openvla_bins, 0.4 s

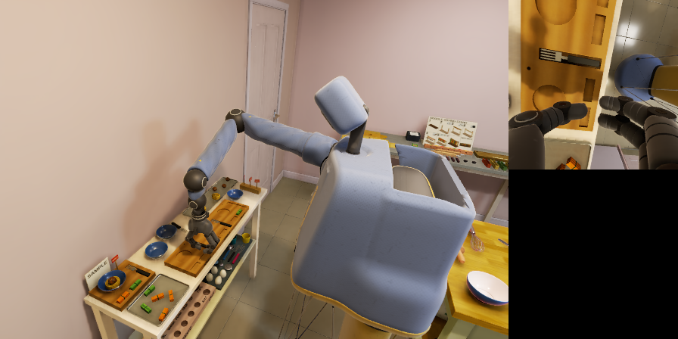R -233 365 1264, 1 90 45, 95 12 -27, 16, tips 0 -20 159, 15 18 160, -15 18 160. Base. Camera 994, 5 -89 -46

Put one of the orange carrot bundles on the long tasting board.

94 166 53 129 121 125 27 128 128 128 128 128 128 128 128 128 128 128 128
